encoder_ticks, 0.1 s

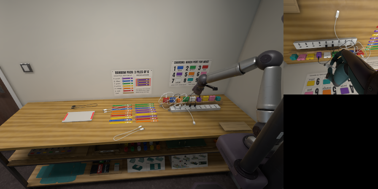R joints 6 33 36 100 106 -44 117, 622 91 259, 81 -52 -27, -8 37 -93, 2, tips 18 35 107, 19 58 108, 7 45 62, -10 43 56, -22 42 51. Torso joints 720. Base. Camera -382 621 823, 85 -1 -52, -1 -100 0
2111,2428,2463,3181,3253,1549,3374,2,18,35,107,19,58,108,7,45,62,-10,43,56,-22,42,51,720,0,0,2048

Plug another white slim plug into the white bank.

2240,2537,2515,3123,3300,1743,3258,0,19,52,97,23,40,94,7,45,62,-10,42,56,-22,42,51,720,0,0,2048
